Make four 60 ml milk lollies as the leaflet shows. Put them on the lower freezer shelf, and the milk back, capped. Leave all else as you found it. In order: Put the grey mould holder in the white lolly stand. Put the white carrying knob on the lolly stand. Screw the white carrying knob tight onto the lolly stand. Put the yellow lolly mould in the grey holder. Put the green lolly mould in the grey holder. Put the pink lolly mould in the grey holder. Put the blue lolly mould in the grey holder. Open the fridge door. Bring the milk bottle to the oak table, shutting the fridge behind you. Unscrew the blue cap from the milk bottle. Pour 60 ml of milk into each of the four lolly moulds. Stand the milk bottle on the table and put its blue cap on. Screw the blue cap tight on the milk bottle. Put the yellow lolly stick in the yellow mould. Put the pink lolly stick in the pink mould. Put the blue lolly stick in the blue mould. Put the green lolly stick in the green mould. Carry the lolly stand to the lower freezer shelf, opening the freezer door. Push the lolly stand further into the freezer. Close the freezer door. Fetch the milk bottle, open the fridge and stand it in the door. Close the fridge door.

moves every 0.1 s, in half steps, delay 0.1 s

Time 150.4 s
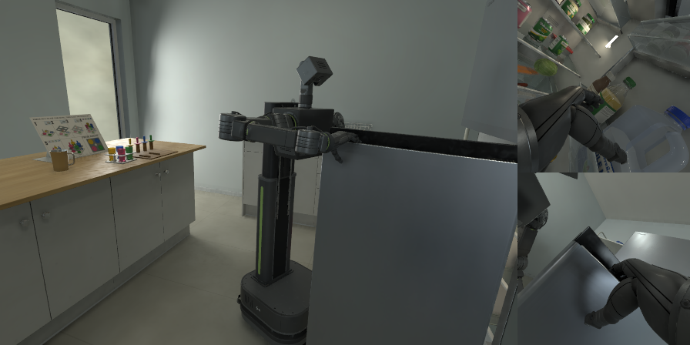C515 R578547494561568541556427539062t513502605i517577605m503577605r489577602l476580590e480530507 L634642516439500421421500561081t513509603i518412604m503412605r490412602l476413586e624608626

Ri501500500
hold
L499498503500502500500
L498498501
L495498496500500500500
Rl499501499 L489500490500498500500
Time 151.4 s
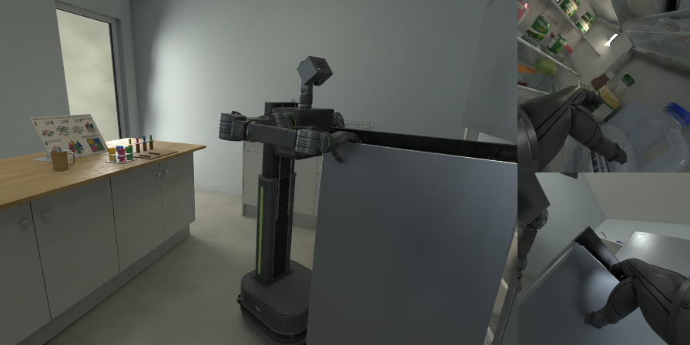C515 R578547494561568541556427539062t513502605i518576605m503577605r489577602l476580590e480530507 L631643513440500420420500560081t513509603i518412604m503412605r490412602l476413586e621608623

L470498465
L473498465
Rl499501499 L476500470
Rl499501499 L479500475t500493501i500505501m500503500r500503500l500516506
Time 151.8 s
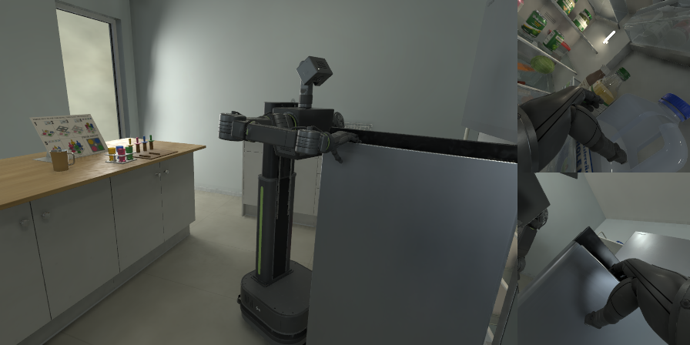C515 R578547494561568541556427539062t513502605i518577605m503577605r489577602l476580590e480530507 L625643506441500419419500559081t513509603i518412604m503412605r490412602l476413586e616607617

Rl499501499 L486498485t500491501i500508501m500505500r500505500l501519506
Rl499501499 L493498493t500497501m500505500r500505500l501516504e504494488
Rl499501499 Li500505500m500505500r500505500l500504501
Rl499502498 Li500505500m500505500r500505500
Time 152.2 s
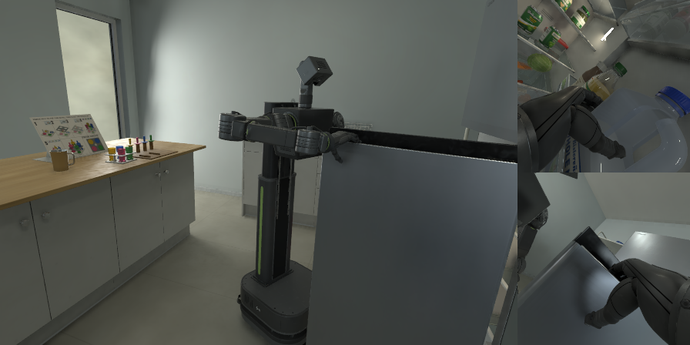C515 R578547494561568541556427538062t513502605i518576605m503577605r489577602l476579590e480530507 L623643502441500419419500559074t514506604i518420605m503417605r490417602l477427591e615606613

Rl499502498 L498498501i500505500m500505500r500505500
Li500501500m500505500r500505500
Ri500502500 Lm500505500r500505500
Rl500502498 Li500499500m500505500r500505500
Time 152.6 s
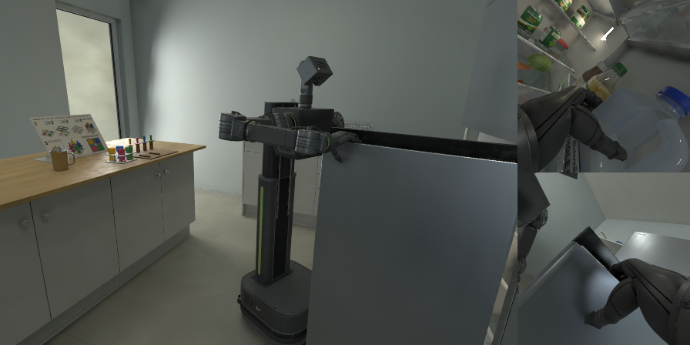C515 R578547494561568541556426538061t513502605i518576605m503577605r489577602l476580590e480530507 L623643502441501419419500559071t514507604i518423605m503423605r490423602l477427591e616606613

Lt499491501i500504500m500501500r500501500l500500501
Lt499475502i500512500m500505500r500503500
Rl499502498 Lt500461499i500520499m500509499r500505500l501502501
Ri500503500l499502498 Lt499461497i500522499m500512499r500507500l501504501
